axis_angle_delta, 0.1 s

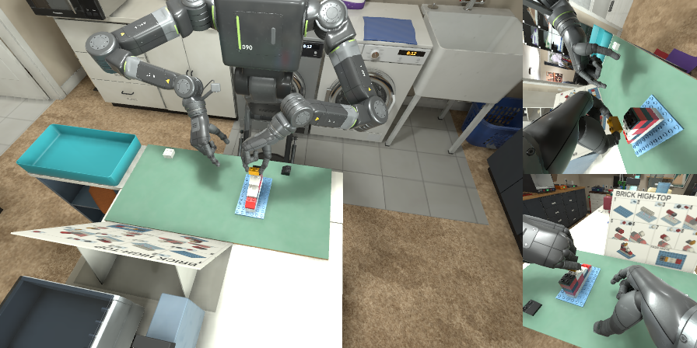R 407 -66 127, 0 53 -85, 100 -6 -4, 55, tips 15 -1 124, 15 94 125, 6 44 74, -10 40 66, -21 39 60. L 463 55 135, 51 0 -86, 1 100 0, 15, tips 16 -27 124, 15 -68 125, 6 -45 63, -10 -43 56, -22 -42 51. Base. Camera 930 170 781, -57 -11 -81, -18 98 -1

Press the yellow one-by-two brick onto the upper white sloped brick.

right position: 0.0 0.0 0.0; rotation: -0.86 -0.51 -0.07 0.1; gripper: 5.5; thumb: 0.0 0.0 0.0; index: 0.0 0.0 0.0; middle: 0.0 0.0 0.0; ring: 0.0 0.0 0.0; little: 0.1 0.0 -0.1
left position: 0.1 0.0 -0.4; rotation: -0.44 -0.65 0.62 0.2; gripper: 0.0; thumb: 0.1 -1.4 -0.4; index: 0.2 1.5 -0.4; middle: 0.0 0.1 0.1; ring: 0.0 0.0 0.0; little: 0.0 0.0 0.0
